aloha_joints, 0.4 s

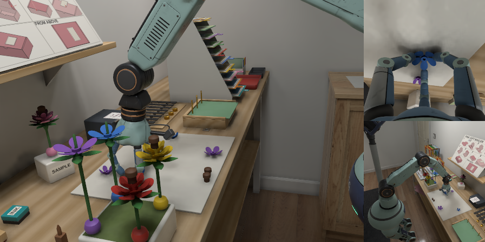R joints -2 47 86 2 31 -73, 586 30 824, 14 3 -99, 28 96 7, 42, tips 0 -29 147, 25 14 146, -25 14 147. Torso joints 284. Base. Camera 191 677 1236, 34 -87 -36, -94 -33 -7
[-0.038, 0.824, 1.506, 0.037, 0.542, -1.275, 0.30, 0.000, -0.029, 0.147, 0.025, 0.014, 0.146, -0.025, 0.014, 0.147, 0.284, 0.000, 0.000, 0.000]

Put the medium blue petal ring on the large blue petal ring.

[-0.039, 0.804, 1.511, 0.036, 0.557, -1.274, 0.28, 0.000, -0.029, 0.146, 0.024, 0.014, 0.146, -0.024, 0.014, 0.146, 0.284, 0.000, 0.000, 0.000]
